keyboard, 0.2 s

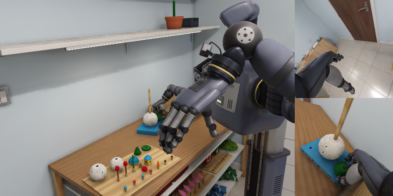R 46 668 1629, 0 98 -20, -100 1 6, 31, tips 15 14 125, 15 76 125, 6 44 67, -10 42 59, -22 41 54. L 79 241 463, 0 100 0, 95 0 32, 96, tips 15 12 123, 21 -106 124, 4 -106 125, -13 -107 122, -28 -104 102. Camera 1489, -1 30 95, 100 5 0

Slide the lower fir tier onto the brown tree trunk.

R> d1 f11 w1 x15 thumb 0 -4 0 index 0 2 1 middle 1 0 0
